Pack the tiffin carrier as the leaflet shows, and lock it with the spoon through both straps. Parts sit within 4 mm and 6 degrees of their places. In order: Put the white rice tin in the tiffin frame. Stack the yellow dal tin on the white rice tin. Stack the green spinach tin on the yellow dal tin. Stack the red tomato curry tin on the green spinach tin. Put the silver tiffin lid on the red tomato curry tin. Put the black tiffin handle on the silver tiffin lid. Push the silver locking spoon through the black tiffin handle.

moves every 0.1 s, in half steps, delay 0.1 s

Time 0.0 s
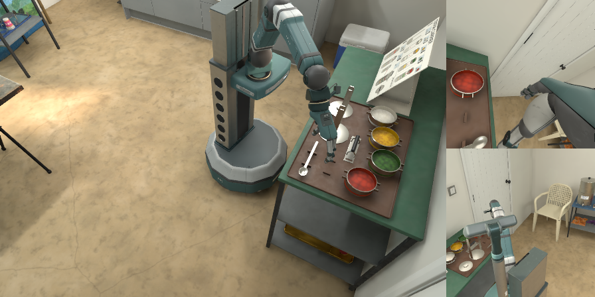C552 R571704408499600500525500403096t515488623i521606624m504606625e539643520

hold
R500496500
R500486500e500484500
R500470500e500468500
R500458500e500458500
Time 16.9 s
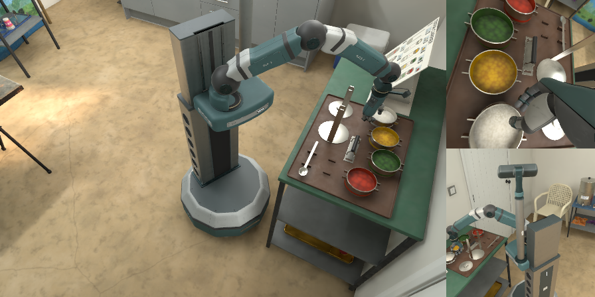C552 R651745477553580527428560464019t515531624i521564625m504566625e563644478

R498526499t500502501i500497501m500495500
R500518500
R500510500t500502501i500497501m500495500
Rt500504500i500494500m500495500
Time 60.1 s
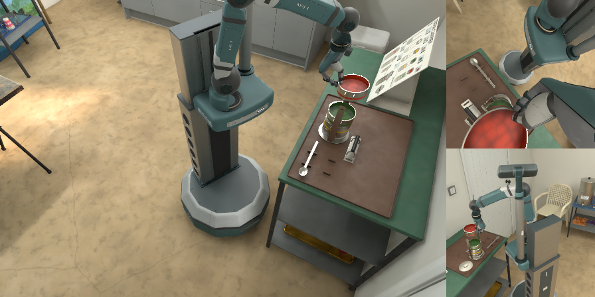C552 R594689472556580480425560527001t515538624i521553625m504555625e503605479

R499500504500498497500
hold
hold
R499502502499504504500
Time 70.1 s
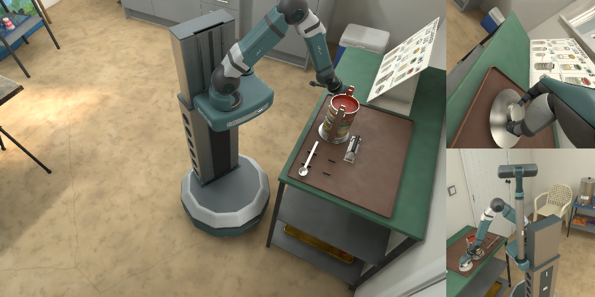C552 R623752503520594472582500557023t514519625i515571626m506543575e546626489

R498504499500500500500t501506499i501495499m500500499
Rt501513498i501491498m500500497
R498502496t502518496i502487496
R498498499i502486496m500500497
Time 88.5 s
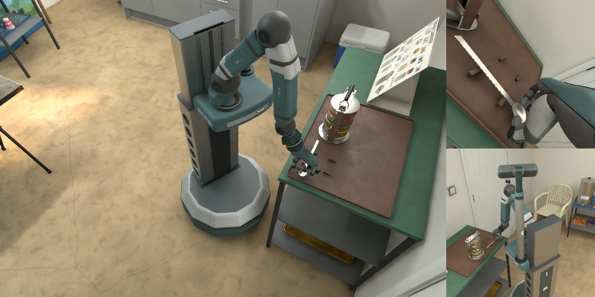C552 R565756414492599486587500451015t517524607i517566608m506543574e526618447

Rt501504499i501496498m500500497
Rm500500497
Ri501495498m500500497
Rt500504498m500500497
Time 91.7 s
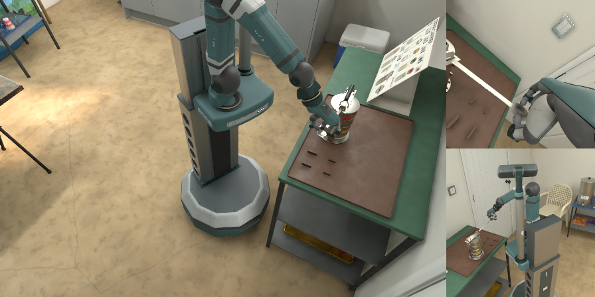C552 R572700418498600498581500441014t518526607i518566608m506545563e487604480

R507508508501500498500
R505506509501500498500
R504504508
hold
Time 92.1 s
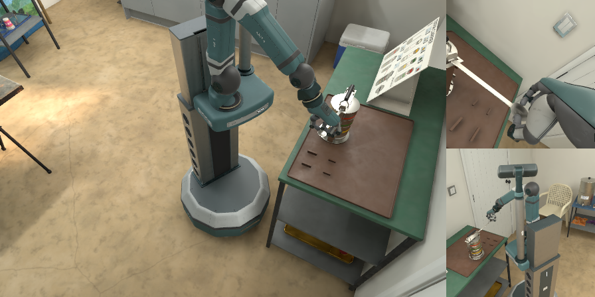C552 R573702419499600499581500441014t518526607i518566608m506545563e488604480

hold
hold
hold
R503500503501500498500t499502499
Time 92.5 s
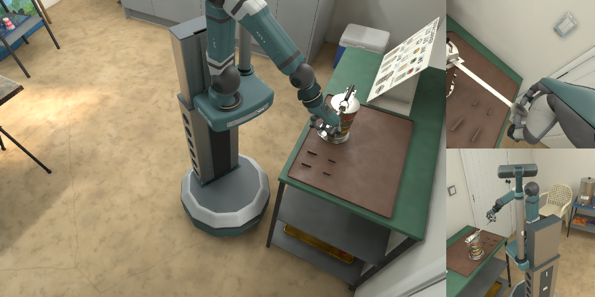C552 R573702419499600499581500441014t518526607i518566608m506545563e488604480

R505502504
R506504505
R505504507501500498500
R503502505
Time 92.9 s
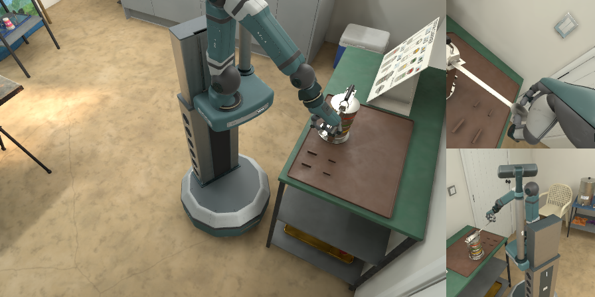C552 R575703421500600500581500441014t517526607i518566608m506545563e489604479

hold
hold
hold
hold
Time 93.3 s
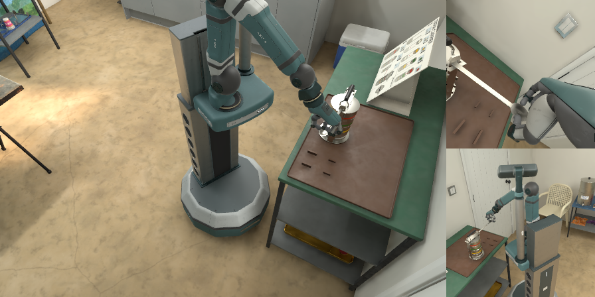C552 R575703421500600500581500441014t517526607i518566608m506545563e489604479

R498498496
R496498492
R495496493500502500500
R495494496
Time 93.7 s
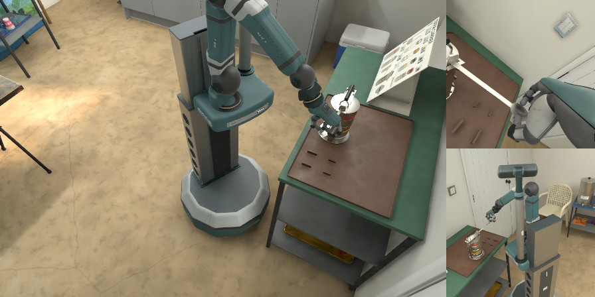C552 R574702420500600500580500440014t517526607i518566608m506545563e489604479

R497494497
hold
R500500500502500501500
hold
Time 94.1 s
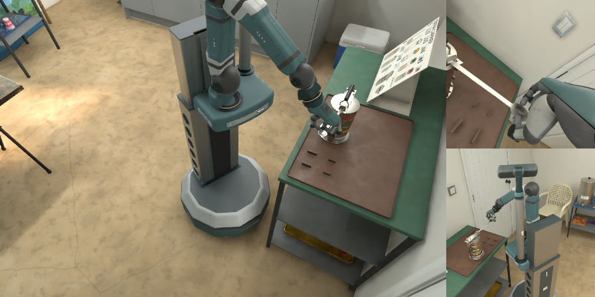C552 R574702419499600500580500440014t517526607i518566608m506545563e488604480

hold
hold
hold
R503500503
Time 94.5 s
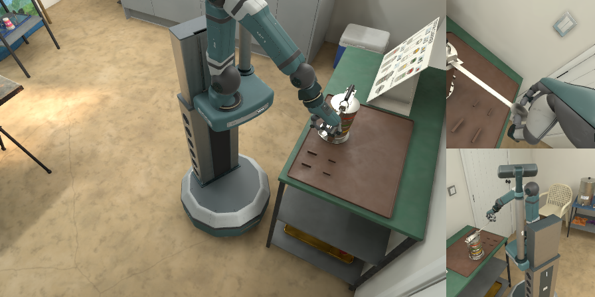C552 R574702419499600500580501440014t517526607i518566608m506545563e488604480

R505502504501500498500
R505502507
R505504507
hold
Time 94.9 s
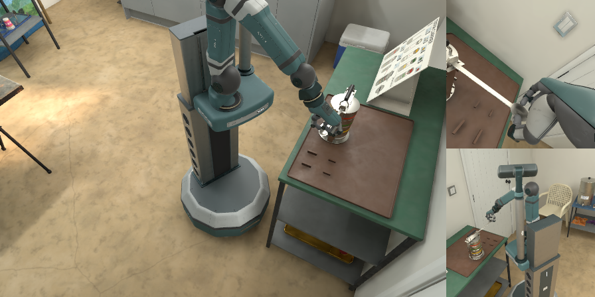C552 R575702421500600501580500440014t517526607i518566608m506545563e489604479

hold
hold
hold
hold
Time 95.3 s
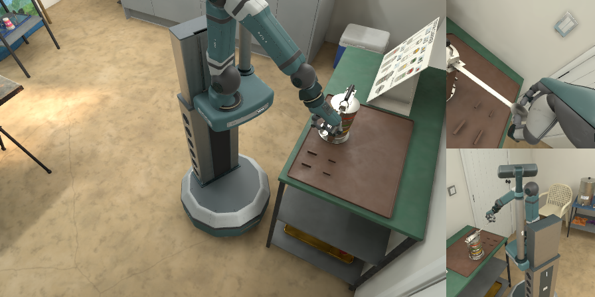C552 R575702421500600501580500440014t517526607i518566608m506545563e489604479

R506506505500498500500
R512514507500496500500
R515518510500496500500
R517518511500494500500
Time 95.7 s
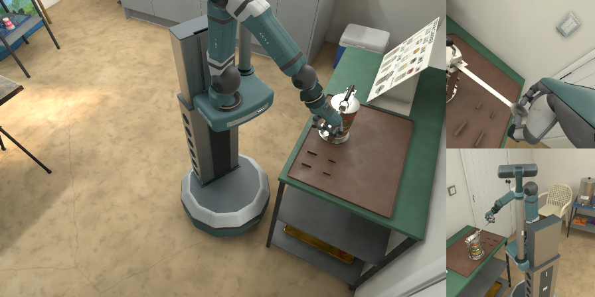C552 R577705422500600501581501442014t517526607i518566608m506545563e491604478

R521518515500494500500
R525520520501492498500
R528516526501492498500
R530510530501492498500
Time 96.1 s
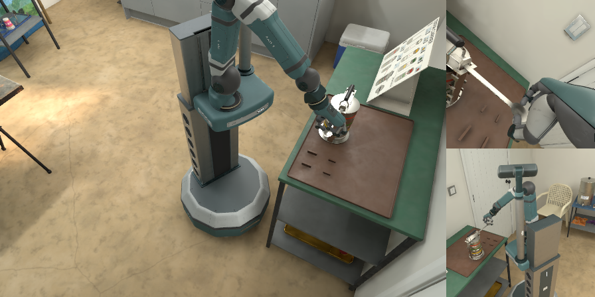C552 R582709426500600501584500446014t517526607i518566608m506545563e495604475

R528504533501492498500
R528500535504494498500
R527500537504496498500
R524500537505496497500
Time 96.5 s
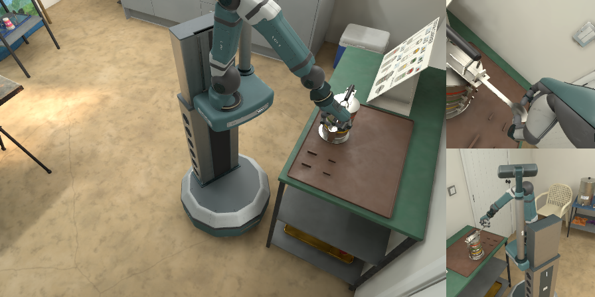C552 R588709433501600503587501451014t517526607i518566608m506545563e497604475

R523500539507498495500
R521498538507500495500
R516498531505500497500
R512500523504500498500
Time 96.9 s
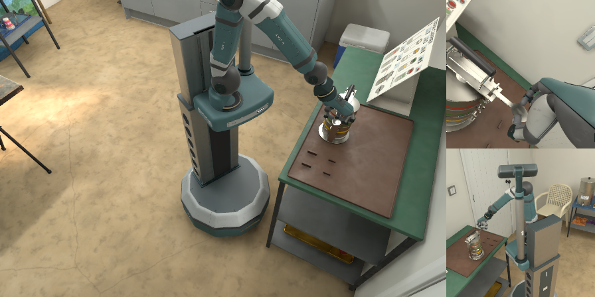C552 R592709441504600507587500451014t517526607i518566608m506545563e498604475

R507500513
R503500505
hold
hold
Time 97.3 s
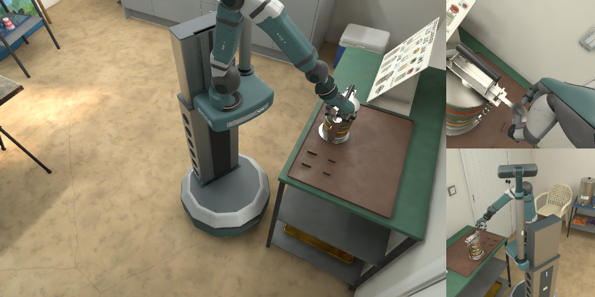C552 R593709443504600509587500451014t517526607i518566608m506545563e499604475

hold
R500500503501502498500
R502500507504504498500
R504500508
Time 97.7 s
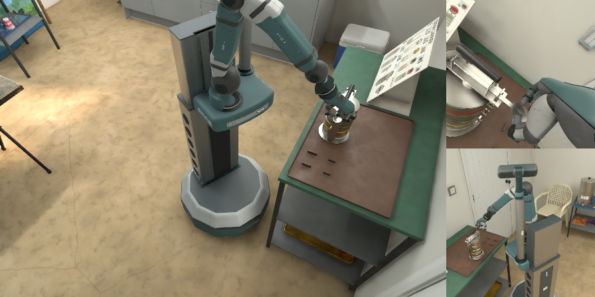C552 R594709444505599510587500450014t517526607i518566608m506545563e499604475

R504500508t499502498
R503500505501500498500
hold
hold
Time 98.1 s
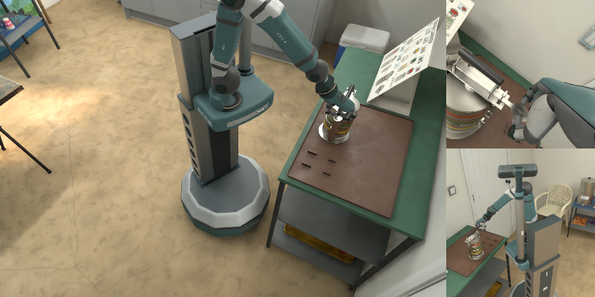C552 R594709444506599511586500450014t517526607i518566608m506545563e499604475

hold
hold
R503500505
R507500511503500500500
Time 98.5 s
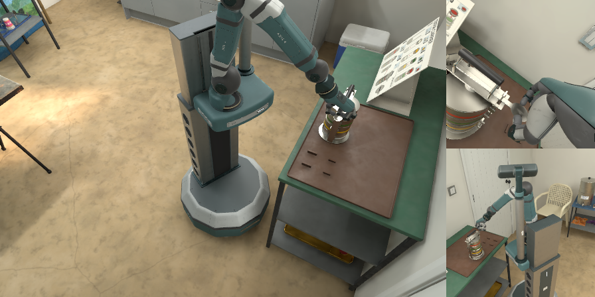C552 R595709445506599511587500450014t517526607i518566608m506545563e499604475

R507500513
R507498513504500498500
R507498513
R507500511503500497500
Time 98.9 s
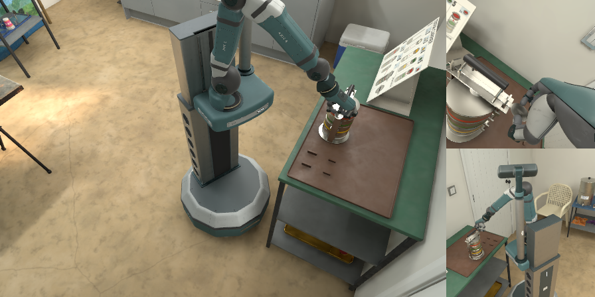C552 R596709448507599513586501450014t517526607i518566608m506545563e499604475

R505500507
hold
hold
hold
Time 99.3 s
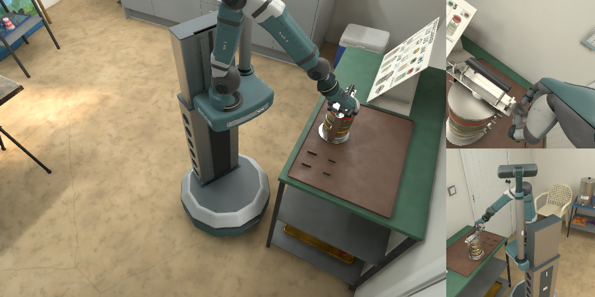C552 R597709449508599513586500450014t516526607i518566608m506545563e500604475

Rt500501499i501497499
Rt501500500i500499500
Rt500498500i500502500
Rt499495500i499505500
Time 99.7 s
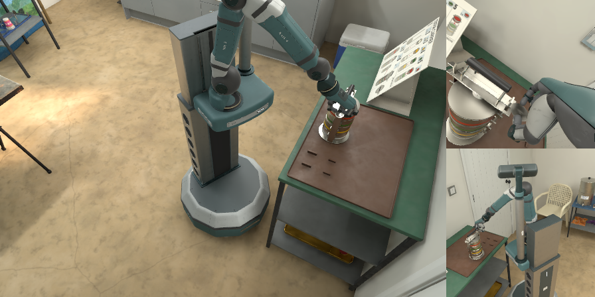C552 R597709449508599514586500450015t517525607i518567608m506545563e500604475

Rt498490501i498512499m500499503
Rm500500506
Rt499495500m500498507
Rt500499499i500502500m500500506
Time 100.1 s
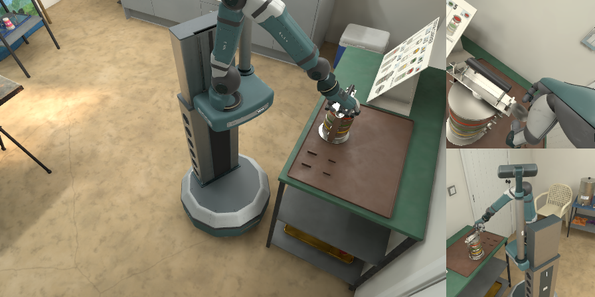C552 R597709449508599514586500450029t515516608i516577607m506544568e500604475

Rt501500499m500500505
hold
Rm500500502
Rm500500501
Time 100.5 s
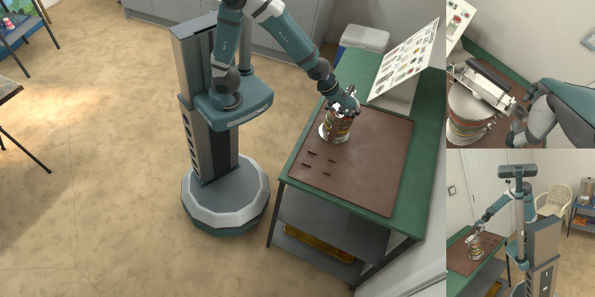C552 R597709449508599514586500450029t516516607i516578607m506544573e500604475

Rm500500501
hold
R500492500
R500478500
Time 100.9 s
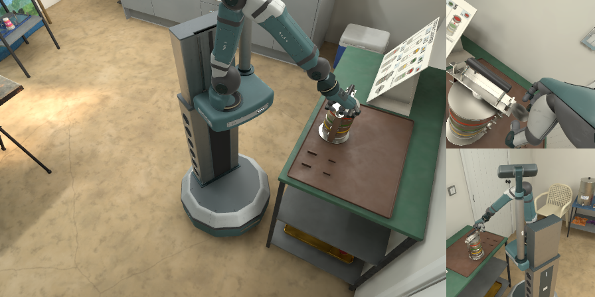C552 R597709449508599514586500450029t516516607i516578607m506543574e499604475

R497466497
R493460497500500500500
R482456488499502502500
R466450478496502502500
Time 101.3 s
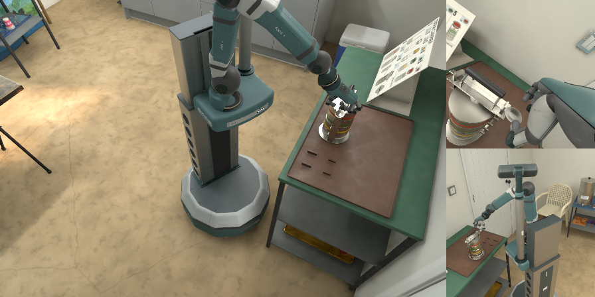C552 R594699447507599512586500449029t516516607i516578607m506544574e493604478

R456446472493502502500
R453446469493502502500
R460456473495502503500
R471468479496502505500
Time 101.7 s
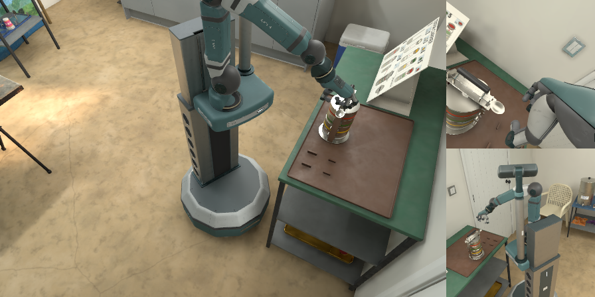C552 R585688441506600508585499447029t516516607i516578607m506544574e481604482

R483482486
R493492492
hold
hold
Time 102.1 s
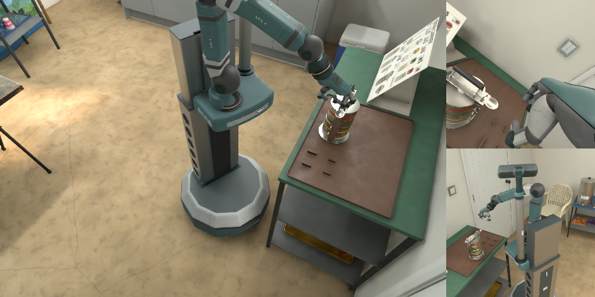C552 R584687440505600507585500447029t516516607i516578607m506544574e479604483

hold
hold
hold
hold
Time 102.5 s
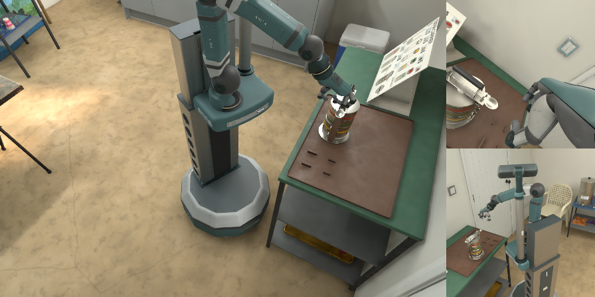C552 R584687440505600507585500447029t516516607i516578607m506544574e479604483

hold
hold
hold
hold
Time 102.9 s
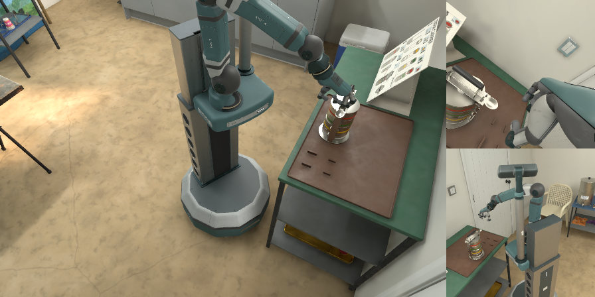C552 R584687440505600507585500447029t516516607i516578607m506544574e479604483

hold
hold
hold
hold
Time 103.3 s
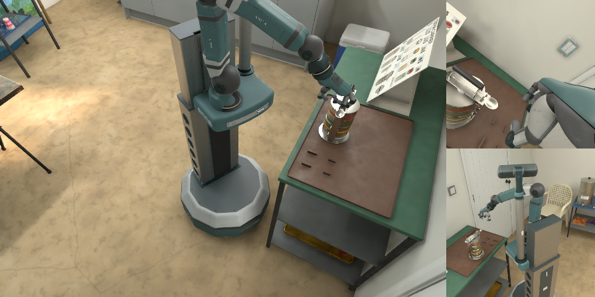C552 R584687440505600507585500447029t516516607i516578607m506544574e479604483

hold
hold
hold
hold
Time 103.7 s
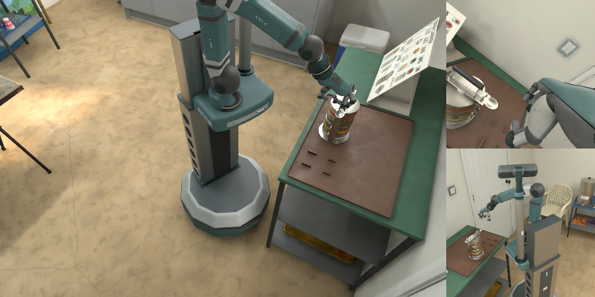C552 R584687440505600507585500447029t516516607i516578607m506544574e479604483

done
